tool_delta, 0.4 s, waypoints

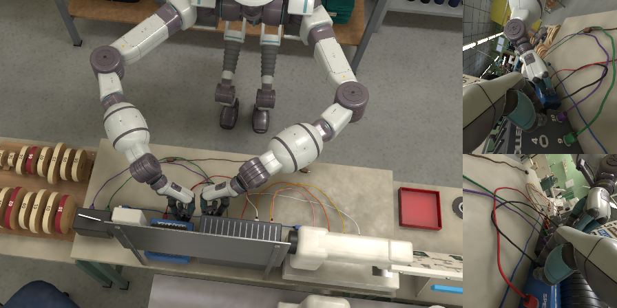R -157 1704 531, 2 82 -57, 99 -11 -12, 1, tips 21 43 153, 24 73 155, 9 56 79. L -49 1631 517, -13 85 -51, 99 11 -8, 1, tips 22 -43 153, 26 -73 154, 9 -56 78. Base. Camera 1757, 1 91 42, 100 -1 0

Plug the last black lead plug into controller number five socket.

R500501501500500499502t500499500i500502500m500500500 L500500500499499499502t500501500i500499500m500500501 B500500500
